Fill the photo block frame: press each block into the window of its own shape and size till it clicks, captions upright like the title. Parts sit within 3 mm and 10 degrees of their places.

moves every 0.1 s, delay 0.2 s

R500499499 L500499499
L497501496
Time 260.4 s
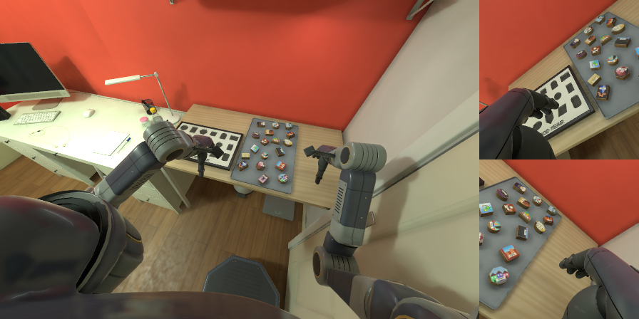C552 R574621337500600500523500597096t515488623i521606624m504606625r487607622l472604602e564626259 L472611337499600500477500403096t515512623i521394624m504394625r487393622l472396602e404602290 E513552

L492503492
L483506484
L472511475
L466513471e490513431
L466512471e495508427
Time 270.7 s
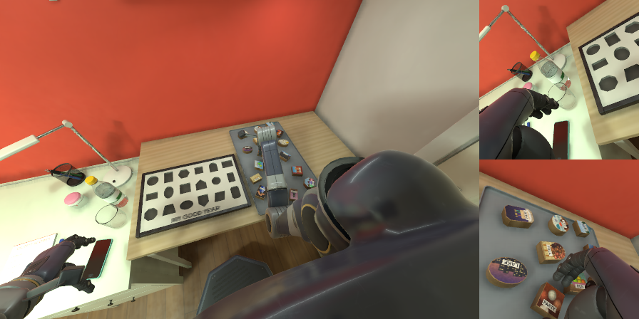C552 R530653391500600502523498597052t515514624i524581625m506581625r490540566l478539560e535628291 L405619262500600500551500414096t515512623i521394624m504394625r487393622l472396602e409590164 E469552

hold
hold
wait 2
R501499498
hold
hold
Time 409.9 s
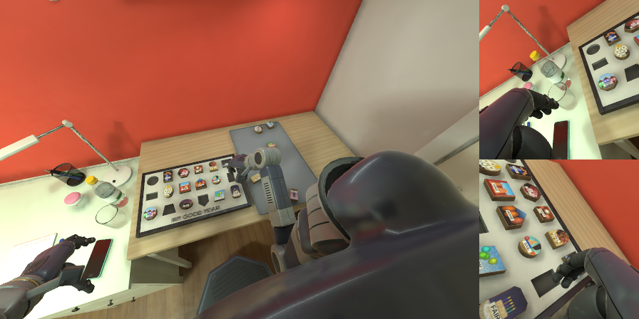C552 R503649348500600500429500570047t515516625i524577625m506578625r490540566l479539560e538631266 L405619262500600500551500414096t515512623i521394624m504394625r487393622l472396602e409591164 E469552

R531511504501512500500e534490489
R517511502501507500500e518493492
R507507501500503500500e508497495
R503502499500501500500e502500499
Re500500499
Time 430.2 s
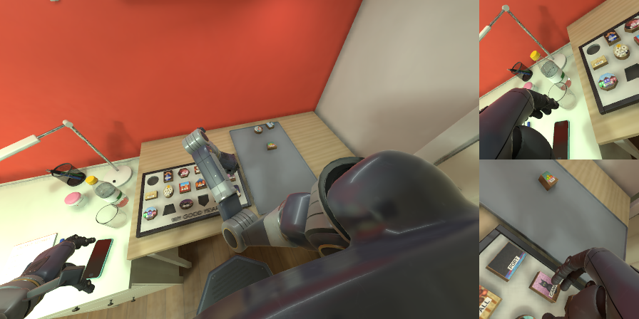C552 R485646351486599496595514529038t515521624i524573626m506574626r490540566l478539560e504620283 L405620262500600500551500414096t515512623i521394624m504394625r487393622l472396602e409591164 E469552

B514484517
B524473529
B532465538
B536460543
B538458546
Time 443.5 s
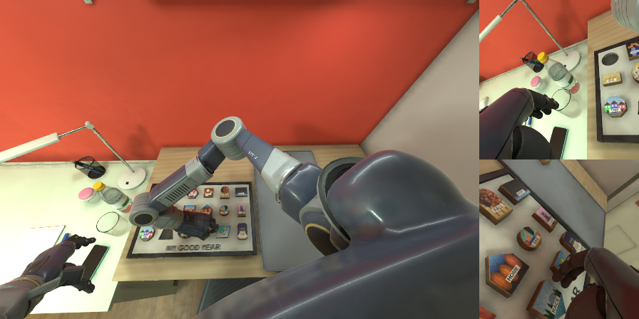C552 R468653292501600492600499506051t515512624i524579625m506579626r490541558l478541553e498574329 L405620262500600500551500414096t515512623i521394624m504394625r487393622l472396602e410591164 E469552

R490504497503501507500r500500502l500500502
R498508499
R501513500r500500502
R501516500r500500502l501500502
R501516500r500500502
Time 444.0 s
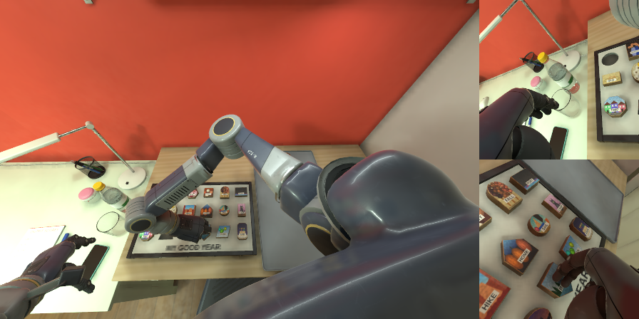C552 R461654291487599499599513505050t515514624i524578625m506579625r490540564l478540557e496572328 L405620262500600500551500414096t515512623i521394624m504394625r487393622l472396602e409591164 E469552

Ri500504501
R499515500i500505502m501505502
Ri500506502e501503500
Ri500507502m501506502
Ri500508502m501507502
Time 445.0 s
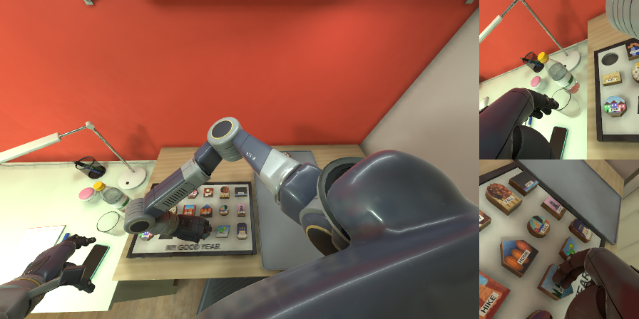C552 R461655292490599500599510505048t515514624i524577625m506577624r490541566l479540559e496575328 L405620262500600500551500414096t515512623i521394624m504394625r487393622l472396602e409591165 E469552

R501516500i499509501m501508502e520540492
R501516500499500505500i499510501e519539489
Re518536487
R502516500499500504500i500510501m502508502
Re509513496
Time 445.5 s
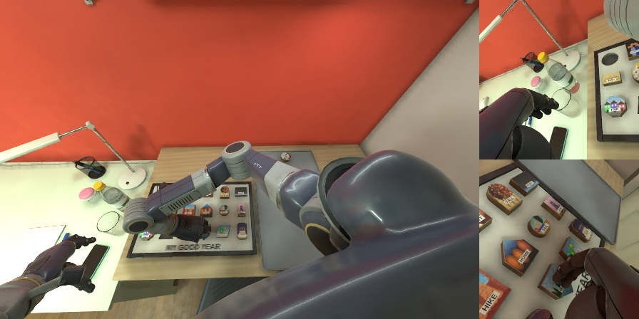C552 R460654292490599500599510506049t515514624i523578625m506579625r490541566l479540559e503593324 L405620262500600500551500414096t515512623i521394624m504394625r487393622l472396602e409591165 E469552

hold
Ri500511501m502509502
hold
R501513500t500497500i500515500m502513502
R501502500i500516500m502514502e503493507
R503490501i500516500m502514501e501482514
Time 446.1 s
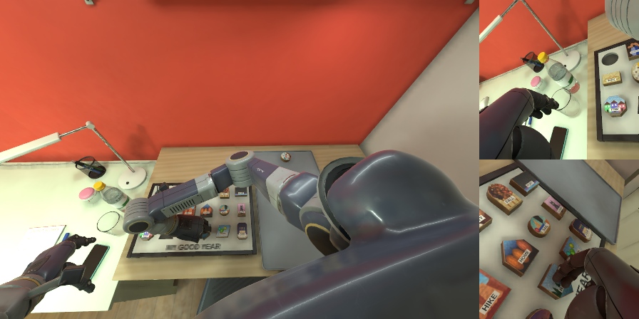C552 R460654292490599500599510506049t515514624i524578625m506578625r490541566l479540559e505598322 L405620262500600500551500414096t515512623i521394624m504394625r487393622l472396602e409591165 E469552

R510487503499503503500i500508499e506482516
R517490506500507501500i500493500m499497499e512484517
R528493512500511500500i500490500m499491499e522481523
R538495519500516499500i500491500m499491499e533475529
R547497525499520498500e543468531
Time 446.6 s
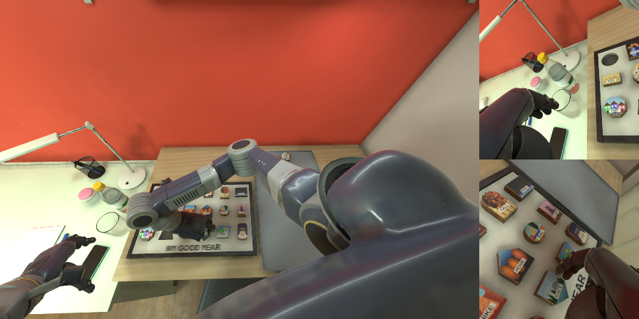C552 R464650292487599500599513500066t515511624i524592625m508592626r490541566l479540559e507590327 L405619262500600500551500414096t515512623i521394624m504394625r487393622l472396602e409591164 E469552

R553498528499523498500e552465528
R556499529499524497500e561477519
R556500529498524497500e568489509
R555500528498524498500e571492501
R554500528499524498500
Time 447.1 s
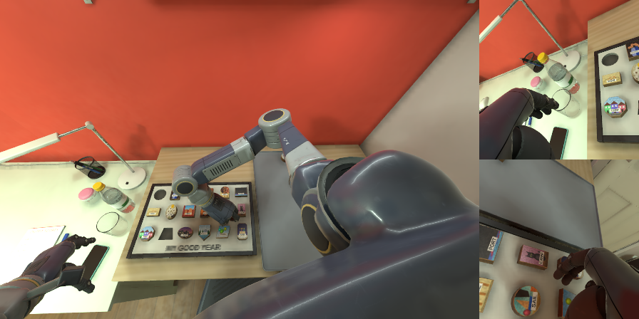C552 R489649306491599504592510463057t515511624i524583625m507583625r490541566l479540559e533576342 L405620262500600500551500414096t515512623i521394624m504394625r487393622l472396602e410591164 E469552

R554500528499523497500
R555500528498523497500e561490481
R555500529498524498500e556488477
R554500529498524498500e549491474
R554500528498523498500e540492474
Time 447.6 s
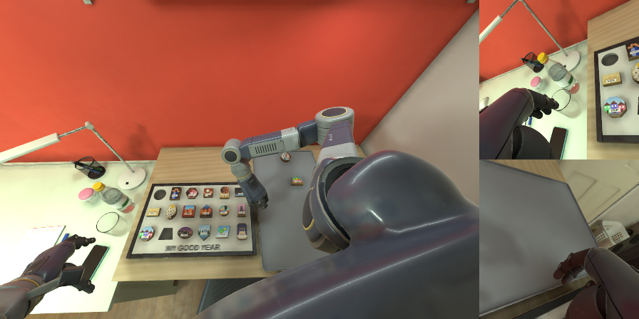C552 R519649322497600504567505425057t515511624i524583625m507583625r490541566l479540559e571571337 L405620262500600500551500414096t515512623i521394624m504394625r487393622l472396602e409591164 E469552

R554500528498523499500e534493474
R554501529498523499500e528494476
R553502528498523499500e519496482
R547506524499520499500
R538510519499516499500
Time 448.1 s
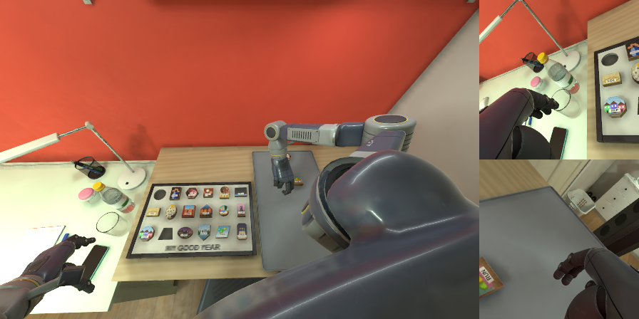C552 R550649339499600500526500404057t515511624i524583625m507583625r490541566l479540559e593566323 L405619262500600500551500414096t515512623i521394624m504394625r487393622l472396602e409591164 E469552

R525511513499511499500
R514510507500506499500
R506505502
R502501500501501500500
hold
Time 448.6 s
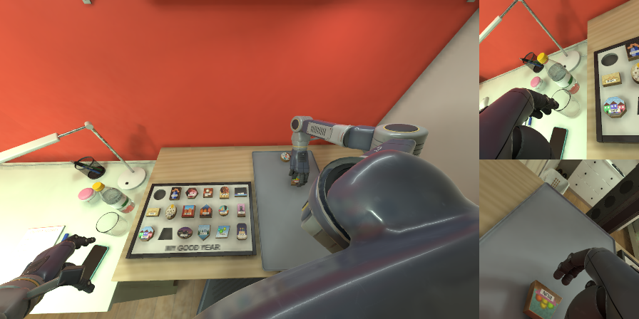C552 R567653348500600497500497400057t515511624i524583625m507583625r490541566l479540559e596569318 L405619262500600500551500414096t515512623i521394624m504394625r487393622l472396602e409591164 E469552

R500500499500500500500
hold
hold
R499499499
Ri500499500
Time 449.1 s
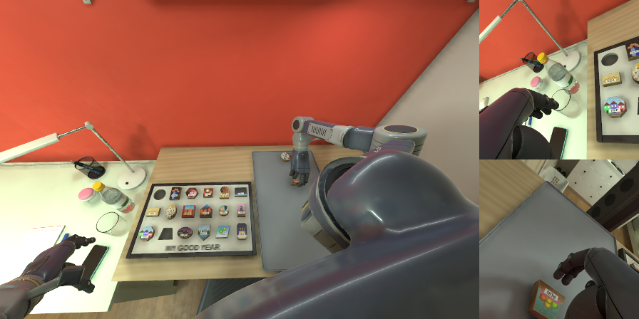C552 R568654349500600497498497400057t515511624i524583625m507583625r490541566l479540559e596570318 L405619262500600500551500414096t515512623i521394624m504394625r487393622l472396602e409591164 E469552

R500506499t500504500i500495500m500495500
R501518498500501500500e496508502
R501518498500502500500t500505500i500495500m500495500
R501508499t500504500i500495500m500495500
Rt500504500i500495500m500495500
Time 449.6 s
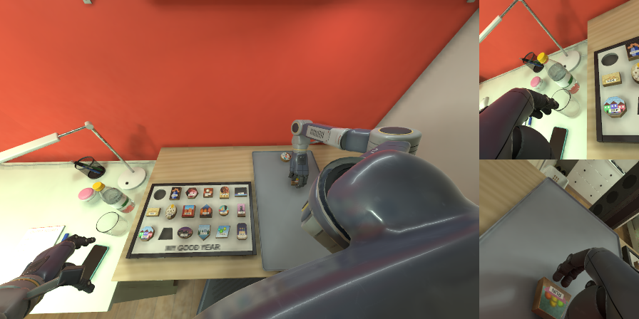C552 R568659348500600497497497400050t515514624i524579625m507579625r490541566l479540559e596571319 L405619262500600500551500414096t515512623i521394624m504394625r487393622l472396602e409591164 E469552

Rt500504500i500495500m500495500
Rt500504500i500495500m500495500
Rt500499500i500495500m500495500
R499493499t501509499i500496499m499496499
R499482499t502527493i499489497m499490496r500500497l500500498
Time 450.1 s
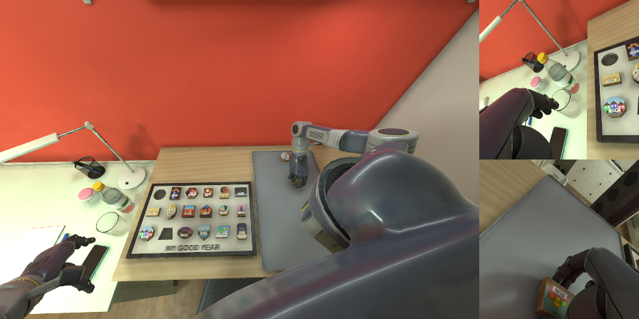C552 R569660348500600497497497400040t515518625i524572626m507572626r490541566l479540559e595573319 L405619262500600500551500414096t515512623i521394624m504394625r487393622l472396602e409591164 E469552

R497477497t504542485i498483495m499484493
R491478495t504543483i498480494m499481492r500500497l501500497
R479483490t505543483i497478493m499479492r500500497e501491501
R466489485501499499500r500500497l501500498e497493505
R456494481r500500497l500500498e493500508
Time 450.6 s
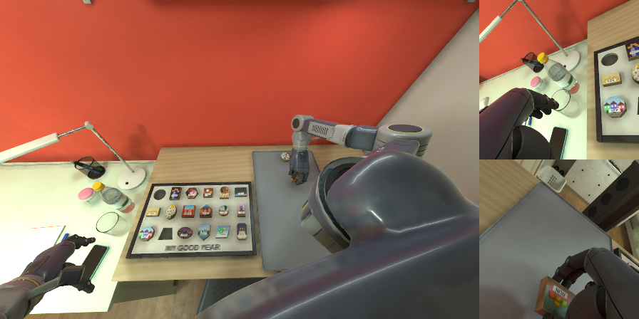C552 R565650347500600498497498400036t515521624i524571625m506572625r490540563l479540557e597569318 L405619262500600500551500414096t515512623i521394624m504394625r487393622l472396602e409591164 E469552

R449497477r500500497l500500498e489506511
R445498475500500500500e485508514
R444499475r500501497l500501498e480511517
R444500475501499499500e475513519
R445500475e471512520
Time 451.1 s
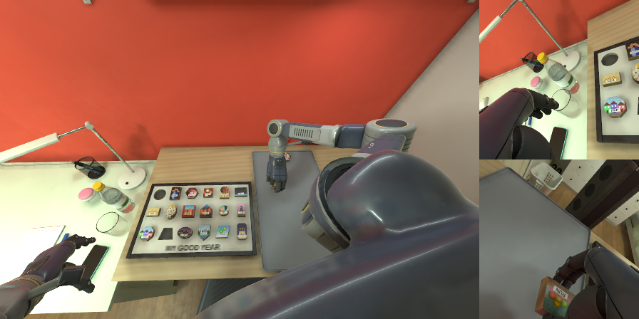C552 R539648335502600499498499400036t515521624i523571625m506571625r490540559l479540554e593569323 L405619262500600500551500414096t515512623i521394624m504394625r487393622l472396602e409591164 E469552

R445499476t504542483r499501499l500501498e467512520
R445499476500499500500e462510521
R445500475501499500500e457510520
R444500475501500500500r500501499e454511517
R445500475501500500500e450510514
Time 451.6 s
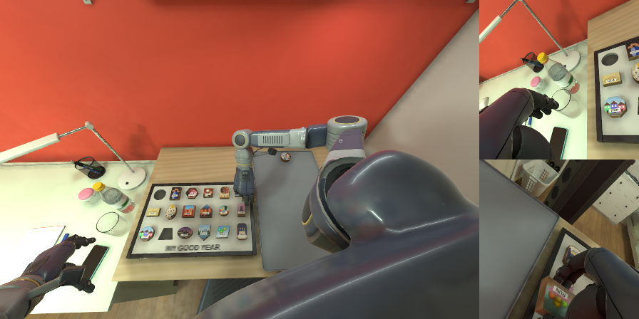C552 R508648322504600500500500400036t515521624i523571625m506571625r490542557l478541551e575575334 L405620262500600500551500414096t515512623i521394624m504394625r487393622l472396602e409591164 E469552

R445499476e447508511
R445499476500499500500e445507507
R445500476500499500500e443506502
R445500476501499500500e443504497
R446499476e443502493
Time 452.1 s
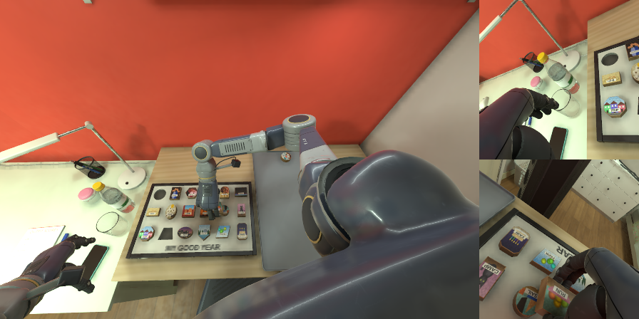C552 R476648309506600501501501400036t515521624i523571625m506571625r490542556l478542551e546580341 L405619262500600500551500414096t515512623i521394624m504394625r487393622l472396602e409591164 E469552

R446500476501500500500e443501488
R445501476501500500500e442500482
R449503478e447500478
R457505481501499501500e455500476
R469507486e466501479
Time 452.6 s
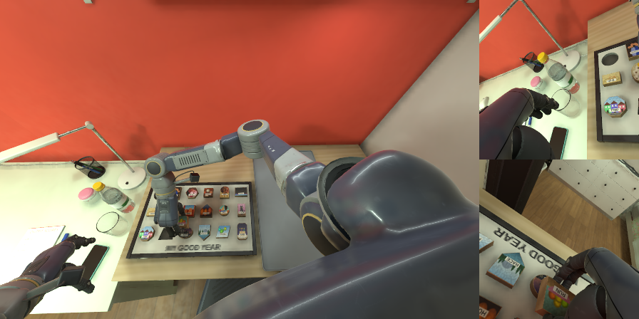C552 R446649295507600502502502400036t515521624i523571625m506571625r490542556l478542551e514581335 L405619262500600500551500414096t515512623i521394624m504394625r487393622l472396602e409591164 E469552

R481508492
R491506497
hold
Rt503542483r500501500
hold
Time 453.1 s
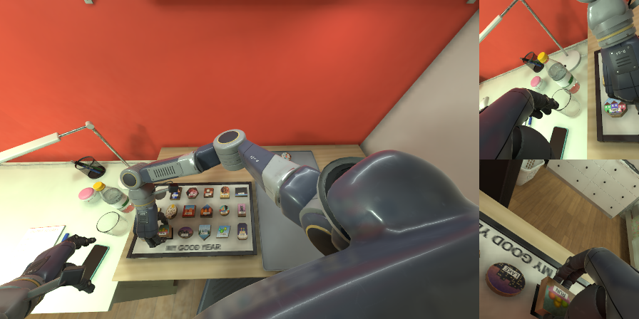C552 R433653289507600503503503400036t515521624i523571625m506571625r490542556l478542551e498582326 L405620262500600500551500414096t515512623i521394624m504394625r487393622l472396602e410591164 E469552

hold
R501502500500499499500t503535488i499482495m500483494
R502508500500498498500t502529491i500485496m500485495
R502510499501499498500t501525493i500487497m500487496
R502507499t501522494i499488497m500489496
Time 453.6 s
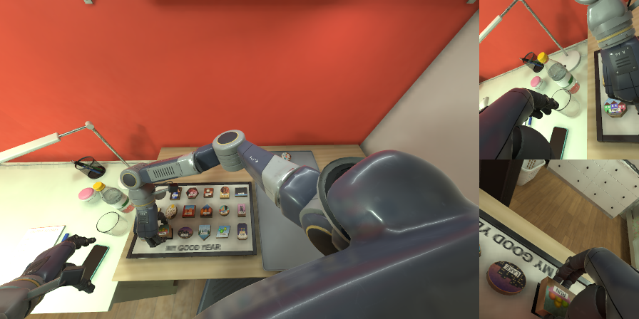C552 R433654290508600503504503400036t513521624i523571625m506572625r490543556l478542551e497582325 L405620262500600500551500414096t515512623i521394624m504394625r487393622l472396602e410591164 E469552

R500504499500500500500t501520495i499490498m500490497
R499502498499500501500t502519496
R499501498498500502500t502518496i499491498m500490497
R500501499498500503500t502518497m500491498
R501502500497500504500t501517497i499492499
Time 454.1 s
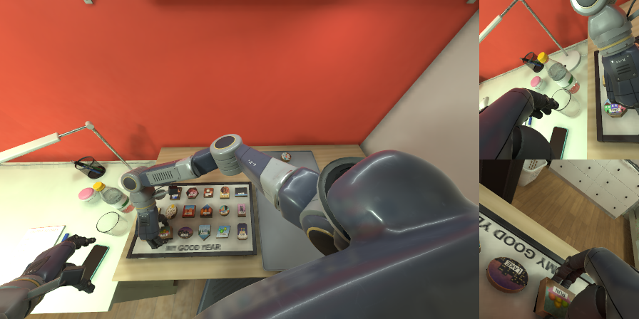C552 R432657289508600503504502400037t513520624i524571625m507572625r490543556l478542551e495584323 L405620262500600500551500414096t515512623i521394624m504394625r487393622l472396602e410591164 E469552

R502502500497500504500m499492498
R502502501498500503500t500517497
hold
Rt500516497
hold
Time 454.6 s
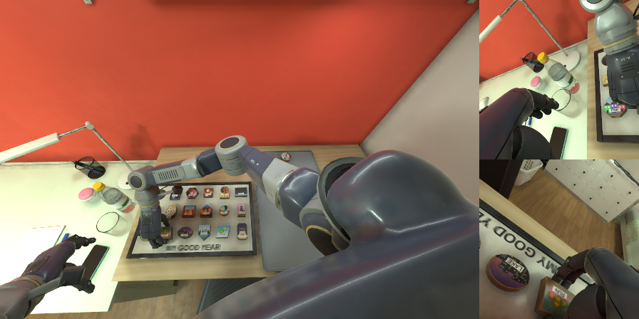C552 R432658289503600498504498400037t515519624i524571626m506572626r490543556l478542551e498586324 L405620262500600500551500414096t515512623i521394624m504394625r487393622l472396602e409591164 E469552

Rt500515497i499492498m500493498
Rt500507499i499496499m500497499
R501501500t500499500i500501500m499500500
Rt500498500i500502500m500501500
Rt500497500i500502500m500503500
R502495500t499496500i500503500m500504500
R502487500t499494500i500505500m500506500r500498502l500499502
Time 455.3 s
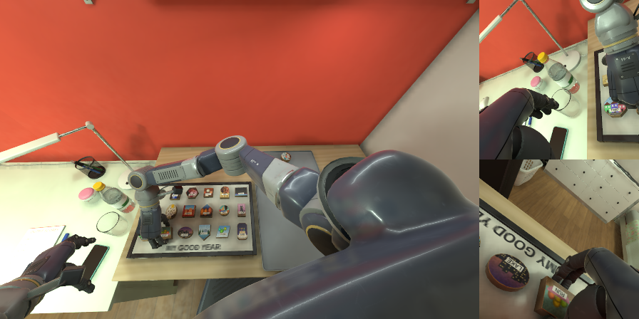C552 R432658289503600498504498400040t515518624i524574626m506573626r490543556l478542551e498586324 L405620262500600500551500414096t515512623i521394624m504394625r487393622l472396602e410591164 E469552

R501484503502500501500t500498500m500504500r500497504l500499503
R501487508506499501500i500502500m500502500r500498507l501498506e501486507
R501492513509499502500l500500504e500485507
R501498516511500502500t500501500r500500504l500500502
R501503512508500501500m500499500r500500502l500500502
